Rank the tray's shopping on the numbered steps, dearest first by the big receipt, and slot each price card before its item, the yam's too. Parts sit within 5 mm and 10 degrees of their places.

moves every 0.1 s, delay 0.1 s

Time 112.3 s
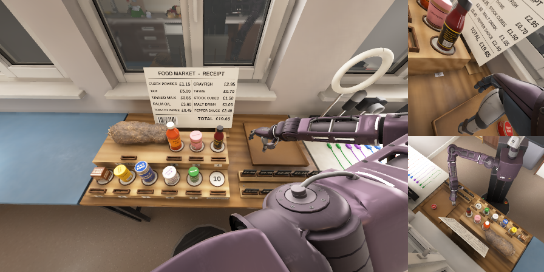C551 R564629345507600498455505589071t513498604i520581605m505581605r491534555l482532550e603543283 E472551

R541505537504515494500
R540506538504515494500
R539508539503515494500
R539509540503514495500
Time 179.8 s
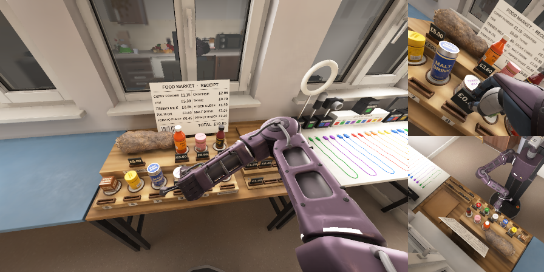C540 R478626324484599505489493599000t513534604i520547605m506547605r491535548l482534544e548558315 E492540

hold
Rt502515495r500501499l500501499
R500500499
hold
hold
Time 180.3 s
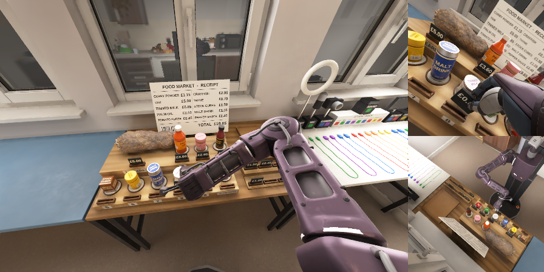C540 R479626324484599505489493599000t513534605i520547605m506547605r491536547l482535543e548558315 E492540

hold
R499504497502499501500e497501500
R499507495505499502500e496501501
R498510495505499503500e495503501
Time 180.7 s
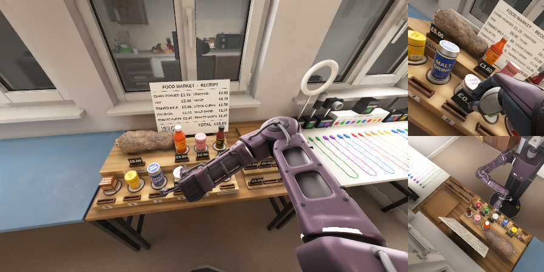C540 R479627324483598506488491599000t513534605i520547605m506547605r491536547l482535543e548558315 E492540

R499511497504499502500e493505500
R499512498e495506500
R500510499
R501506500
